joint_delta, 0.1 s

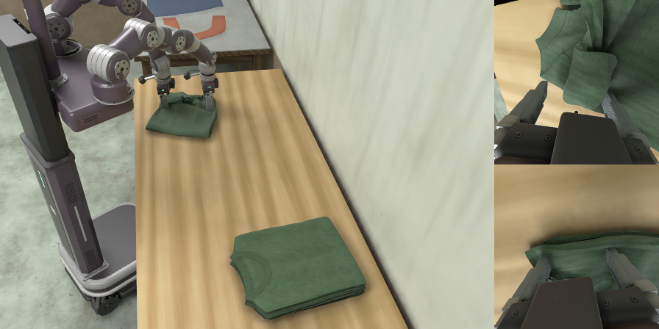R joints -17 76 29 29 0 46 46, 554 -39 821, -1 0 -100, -49 -87 1, 93. L joints -28 42 56 71 -67 21 53, 416 85 840, 20 26 -94, -61 -72 -33, 93. Torso joints 822. Base. Camera -454 -1396 1955, 51 54 -67, 75 -66 4

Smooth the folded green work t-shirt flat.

R501501501500502498498500 L513505498494493501493499
